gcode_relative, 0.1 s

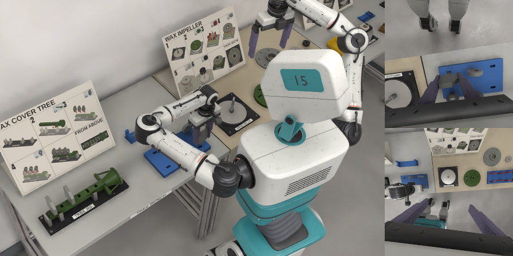R 435 -147 467, 0 0 -100, 0 -100 0, 128. L 421 98 81, 1 0 -100, -22 98 0, 54. Base. Camera -619 803 1631, 54 -34 -77, -46 -89 7

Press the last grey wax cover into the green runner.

T2 G91 G1 X0.0 Y0.0 Z0.0 A0.0 B0.0 C0.0 S44.4
